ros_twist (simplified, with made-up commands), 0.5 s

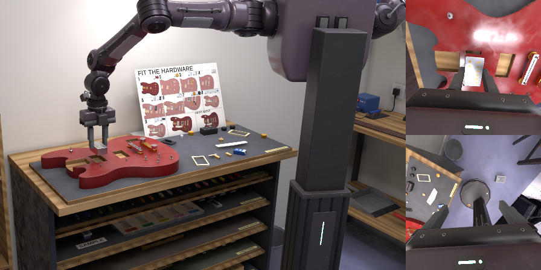R 305 -190 439, 0 1 -100, -51 -86 -1, 110. L 183 688 111, 0 0 -100, 41 -91 0, 37. Base. Camera -1466 696 714, 92 -21 -32, -20 -98 5

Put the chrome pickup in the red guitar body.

right_twist: {linear: {x: 0.000, y: -0.001, z: 0.000}, angular: {x: 0.00, y: 0.00, z: 0.00}}
right_gripper: {position: 0.110}
left_twist: {linear: {x: -0.002, y: 0.008, z: -0.024}, angular: {x: 0.00, y: 0.00, z: 0.01}}
left_gripper: {position: 0.000}
cmd_vel: {linear: {x: 0.000, y: 0.000}, angular: {z: 0.000}}
